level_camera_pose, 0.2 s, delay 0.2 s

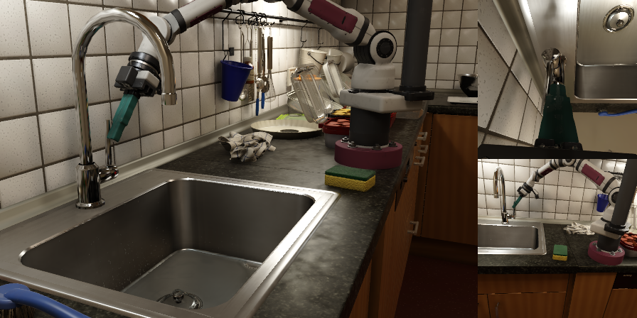R -247 175 885, -32 82 -47, 82 -1 -57, 0. Camera 1164, 0 25 97, 100 0 0
R438544471468582453582499443000

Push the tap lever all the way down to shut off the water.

R446544471472584453587502451015
